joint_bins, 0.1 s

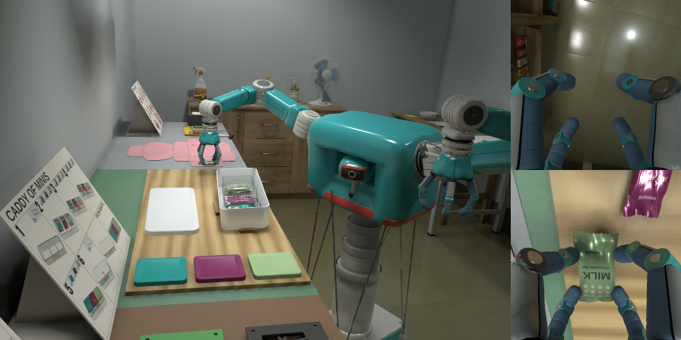R joints 98 115 -100 111 104 -78 -7, 345 -545 841, 1 0 -100, 95 32 1, 48, tips 0 -30 123, 32 0 123, 0 32 123, -31 0 122. L joints 97 110 -66 116 -63 104 -116, 335 443 990, 0 0 -100, -85 -52 0, 57, tips 0 35 123, 35 0 123, 0 -35 123, -35 0 123. Torso joints 284. Base. Camera 1208 865 1323, -59 -75 -30, -80 60 5

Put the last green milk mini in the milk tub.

132 126 136 131 131 117 136 67 128 128 128 128 128 128 128 128 128 128 128 128 128 128 128 128 128 128 128 114 128 128 128 128 128 128 128 128 128 128 128 128 128 128 128 128
